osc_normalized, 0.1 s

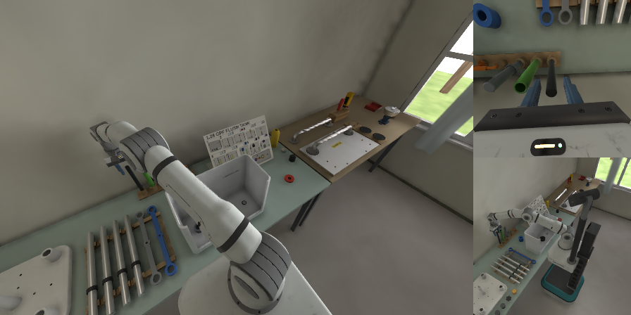R 739 261 212, 0 0 -100, -6 100 0, 42. Base. Head -32 45. Camera -7 107 848, 60 -37 -71, -53 -85 0

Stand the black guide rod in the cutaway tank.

[0.000, 0.000, 0.000, -0.004, -0.006, 0.000, 0.23, 0.000, 0.000, 0.000, 0.000, 0.000]
